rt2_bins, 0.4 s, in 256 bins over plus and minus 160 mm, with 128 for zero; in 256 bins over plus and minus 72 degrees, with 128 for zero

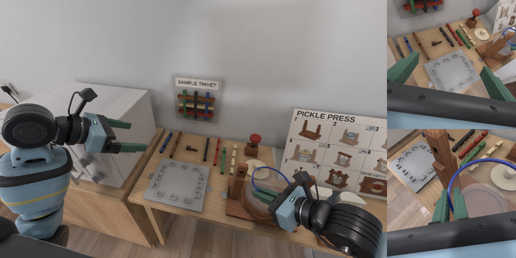R 439 -122 137, 54 62 -57, 77 -64 2, 8. L 449 262 287, 62 -53 -58, -64 -77 1, 110. Base. Camera 161 19 591, 75 17 -64, 22 -98 0

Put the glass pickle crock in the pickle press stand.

0 129 130 115 127 128 127 255 128 128 128 128 128 128 0 128 128 128
